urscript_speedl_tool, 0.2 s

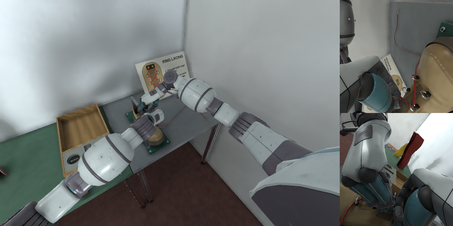R -143 596 587, -32 95 -7, -83 -31 -46, 0, tips 24 48 133, 28 66 135, 9 55 88. L -122 590 560, -52 54 67, -81 -6 -58, 0, tips 21 -47 153, 25 -67 155, 9 -56 78. Base. Head -23 45. Camera 1536, 0 71 70, 100 0 0

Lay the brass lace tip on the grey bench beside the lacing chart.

speedl(in_tool([0.000, 0.000, 0.000, 0.00, 0.00, 0.00]), a=5) # right
rq_move(255) # right
set_thumb([0.000, 0.005, -0.005]) # right
set_index([0.002, -0.006, -0.001]) # right
set_middle([0.000, -0.001, -0.007]) # right
speedl(in_tool([0.003, 0.001, -0.001, 0.00, 0.00, 0.00]), a=5) # left
rq_move(255) # left
set_thumb([-0.004, 0.041, 0.006]) # left
set_index([-0.009, -0.047, 0.010]) # left
set_middle([0.000, 0.008, 0.033]) # left
set_base([0.000, 0.000, 0.00])
set_head([0.00, 0.00])
